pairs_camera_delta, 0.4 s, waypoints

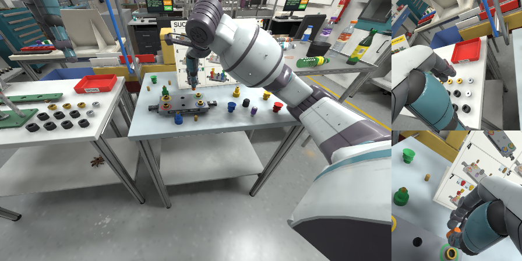R -10 -208 615, 0 71 71, -9 -70 70, 5, tips 22 45 153, 34 69 154, 9 71 154. L -332 -212 367, 0 71 71, 62 55 -55, 119, tips 22 14 152, 30 -130 154, 6 -130 154. Base. Camera 374, 0 -71 -71

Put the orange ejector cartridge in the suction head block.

R: position x=-30 y=+14 z=-16 rotation rx=+0.1 ry=+10.5 rz=+9.9 grip=-5 thumb thumb_x=+0 thumb_y=+5 thumb_z=-1 index index_x=-1 index_y=-2 index_z=-1 middle middle_x=+0 middle_y=-3 middle_z=-1 | L: position x=+0 y=+0 z=+0 rotation rx=+0.1 ry=+0.0 rz=+0.0
